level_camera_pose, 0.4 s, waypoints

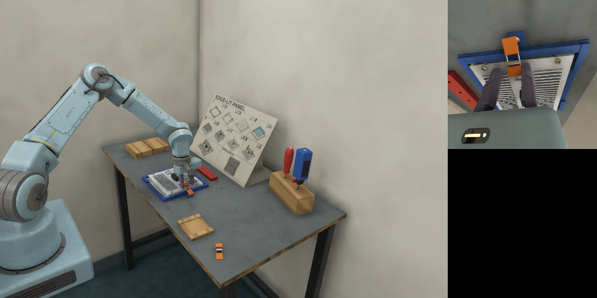R -127 644 1032, 6 100 -7, -75 0 -66, 33. Base. Camera 1481, 2 43 90, 100 -4 0
R468661508506600493425500434033 B500500500

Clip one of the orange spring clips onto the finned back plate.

R468661508506600494425500434000
